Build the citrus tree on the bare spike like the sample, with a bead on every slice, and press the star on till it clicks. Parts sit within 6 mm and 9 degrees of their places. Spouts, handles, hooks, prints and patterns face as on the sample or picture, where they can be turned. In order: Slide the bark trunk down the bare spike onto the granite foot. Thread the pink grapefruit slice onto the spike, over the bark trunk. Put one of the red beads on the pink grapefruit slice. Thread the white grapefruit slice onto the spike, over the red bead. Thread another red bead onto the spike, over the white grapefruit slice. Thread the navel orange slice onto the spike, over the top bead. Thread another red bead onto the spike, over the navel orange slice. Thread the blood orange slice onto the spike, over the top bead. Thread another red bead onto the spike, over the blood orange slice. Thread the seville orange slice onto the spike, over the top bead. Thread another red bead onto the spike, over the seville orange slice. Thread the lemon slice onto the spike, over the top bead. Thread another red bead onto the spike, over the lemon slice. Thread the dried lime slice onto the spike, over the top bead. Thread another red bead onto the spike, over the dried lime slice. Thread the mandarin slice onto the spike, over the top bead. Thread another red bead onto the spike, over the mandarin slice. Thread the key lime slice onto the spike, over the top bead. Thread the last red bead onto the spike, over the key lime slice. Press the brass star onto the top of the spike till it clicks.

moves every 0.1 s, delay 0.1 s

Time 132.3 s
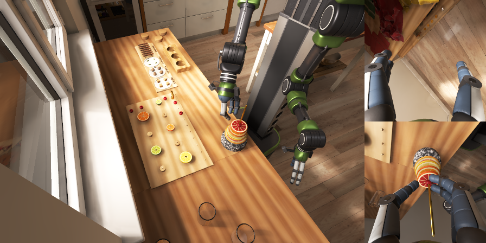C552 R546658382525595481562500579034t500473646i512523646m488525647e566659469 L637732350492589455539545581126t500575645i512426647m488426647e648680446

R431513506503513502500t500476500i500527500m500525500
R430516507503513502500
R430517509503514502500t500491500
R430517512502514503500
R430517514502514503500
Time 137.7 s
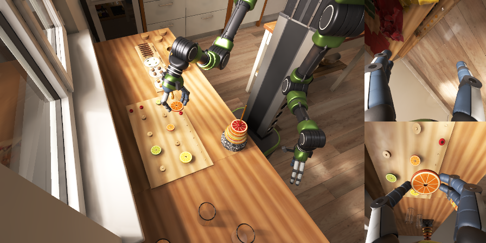C552 R500658394510598486579501561054t500464645i512535646m488535646e549654470 L637732350492589455539545581126t500575645i512426647m488426647e648680446

R567463481500488500500
R567464482500488500500
R567464482500487500500
R567463482500487499500
R567465481500488499500
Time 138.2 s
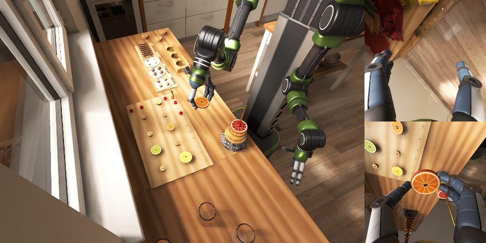C552 R523646387512599488569501572054t500464645i512535646m488535646e555651464 L637732350492589455539545581126t500575645i512426647m488426647e648680446

R567468481500489499500
R566474482500491500500
R563480483500493500500
R557487485500495500500
R549492487
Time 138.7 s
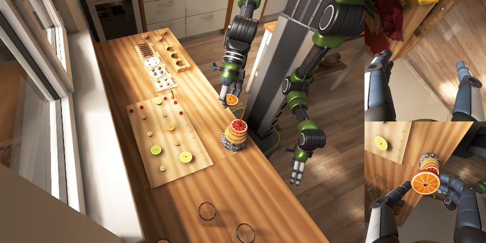C552 R550635379513599490559501581054t500464645i512535646m488535646e568645454 L637732350492589455539545581126t500575645i512426647m488426647e648680446

R538496490500498499500
R527498493
R516499497
hold
R504500501
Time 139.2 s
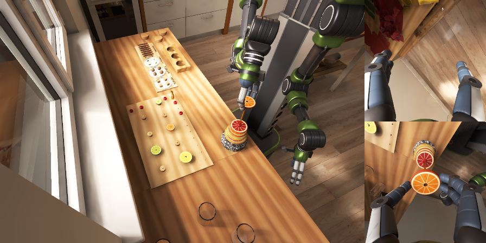C552 R561634376514598490558500582054t500464645i512535646m488535646e573644452 L637732350492589455539545581126t500575645i512426647m488426647e648680446

hold
hold
hold
R500501501
R499504500
R499509500
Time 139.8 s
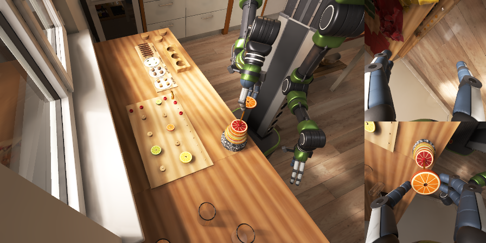C552 R561635376514598490557500582054t500464645i512535646m488535646e573645452 L637732350492589455539545581126t500575645i512426647m488426647e648680446

R500514501
R500520502498500499500
R500527502497500496500
R499537502495500493500
R499545502493500490500
